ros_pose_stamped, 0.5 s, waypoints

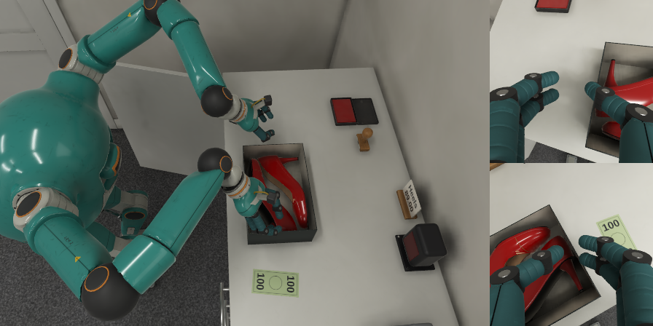R 610 -248 1021, 58 -23 -78, -44 -90 -6, 17, tips 0 -18 143, 12 16 145, -12 16 145. L 615 40 1030, 57 28 -77, 19 -96 -21, 30, tips 0 25 146, 12 -22 147, -12 -22 147. Camera 511 -582 1846, 3 52 -85, 100 -5 1
right_pose: {position: {x: 0.6098, y: -0.2476, z: 1.0211}, orientation: {x: 0.917, y: -0.223, z: 0.326, w: 0.048}}
right_gripper: {position: 0.0167}
right_thumb: {thumb_x: 0.0000, thumb_y: -0.0175, thumb_z: 0.1431}
right_index: {index_x: 0.0115, index_y: 0.0163, index_z: 0.1446}
right_middle: {middle_x: -0.0115, middle_y: 0.0163, middle_z: 0.1446}
left_pose: {position: {x: 0.6146, y: 0.0396, z: 1.0295}, orientation: {x: -0.939, y: -0.054, z: -0.313, w: 0.132}}
left_gripper: {position: 0.0296}
left_thumb: {thumb_x: 0.0000, thumb_y: 0.0245, thumb_z: 0.1457}
left_index: {index_x: 0.0115, index_y: -0.0222, index_z: 0.1468}
left_middle: {middle_x: -0.0115, middle_y: -0.0222, middle_z: 0.1468}

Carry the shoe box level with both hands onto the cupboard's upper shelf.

right_pose: {position: {x: 0.6249, y: -0.2518, z: 1.0027}, orientation: {x: 0.927, y: -0.049, z: 0.351, w: 0.122}}
right_gripper: {position: 0.0294}
right_thumb: {thumb_x: 0.0000, thumb_y: -0.0244, thumb_z: 0.1462}
right_index: {index_x: 0.0115, index_y: 0.0231, index_z: 0.1463}
right_middle: {middle_x: -0.0115, middle_y: 0.0231, middle_z: 0.1463}
left_pose: {position: {x: 0.6245, y: 0.0091, z: 1.0101}, orientation: {x: -0.920, y: -0.061, z: -0.356, w: 0.149}}
left_gripper: {position: 0.0299}
left_thumb: {thumb_x: 0.0000, thumb_y: 0.0250, thumb_z: 0.1461}
left_index: {index_x: 0.0115, index_y: -0.0225, index_z: 0.1470}
left_middle: {middle_x: -0.0115, middle_y: -0.0225, middle_z: 0.1470}
